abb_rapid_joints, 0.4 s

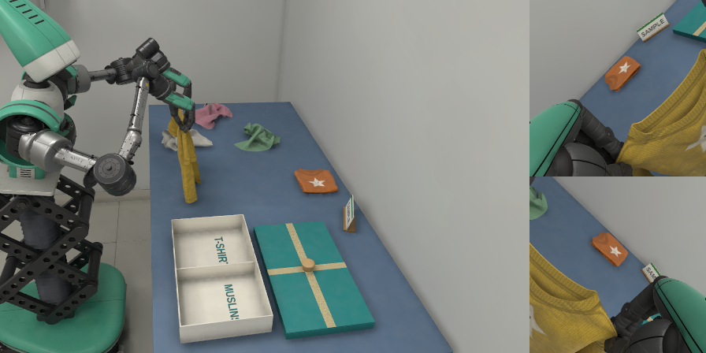R joints 84 36 -47 116 58 -105 51, 493 -94 310, 4 1 -100, 99 16 4, 0, tips 15 42 124, 22 53 126, 7 45 122, -13 47 122, -27 49 109. L joints 89 40 -53 115 62 -99 51, 495 93 305, 3 0 -100, -98 19 -3, 0, tips 15 -40 125, 22 -51 126, 5 -48 126, -12 -47 122, -28 -49 109. Torso joints 231. Base. Camera 428 -1508 990, 21 83 -52, 98 -20 7
T_ROB_R: MoveAbsJ [83.9,36.3,-46.9,115.9,57.6,-105.0,50.9], vmax, fine, tool0;
T_ROB_R: g_MoveTo 0.0;
T_ROB_R: Set_thumb [15.1,42.3,124.0];
T_ROB_R: Set_index [22.5,53.0,126.5];
T_ROB_R: Set_middle [6.6,44.7,122.2];
T_ROB_R: Set_ring [-12.5,47.4,121.9];
T_ROB_R: Set_little [-27.1,48.9,109.0];
T_ROB_L: MoveAbsJ [88.7,40.1,-53.3,115.4,62.4,-99.3,51.3], vmax, fine, tool0;
T_ROB_L: g_MoveTo 0.0;
T_ROB_L: Set_thumb [15.1,-39.6,124.8];
T_ROB_L: Set_index [21.6,-50.8,125.8];
T_ROB_L: Set_middle [4.5,-47.6,126.1];
T_ROB_L: Set_ring [-12.5,-47.2,121.9];
T_ROB_L: Set_little [-27.9,-48.8,109.4];
Set_torso [231.0];
Set_base [0.0,0.0,0.0];

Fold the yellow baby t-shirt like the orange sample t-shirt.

T_ROB_R: MoveAbsJ [95.8,37.9,-51.3,113.0,64.2,-104.7,54.1], vmax, fine, tool0;
T_ROB_R: Set_thumb [21.3,82.2,99.5];
T_ROB_R: Set_index [18.2,25.3,112.6];
T_ROB_R: Set_middle [4.9,39.1,118.3];
T_ROB_R: Set_ring [-12.5,47.3,122.0];
T_ROB_R: Set_little [-27.0,48.9,109.0];
T_ROB_L: MoveAbsJ [94.7,38.0,-50.9,112.6,64.4,-103.7,51.6], vmax, fine, tool0;
T_ROB_L: Set_thumb [21.1,-81.2,100.5];
T_ROB_L: Set_index [18.2,-25.8,113.1];
T_ROB_L: Set_middle [5.1,-34.9,118.6];
T_ROB_L: Set_ring [-12.5,-47.1,121.9];
T_ROB_L: Set_little [-27.8,-48.7,109.4];
Set_torso [229.8];
Set_base [-0.1,0.0,0.0];
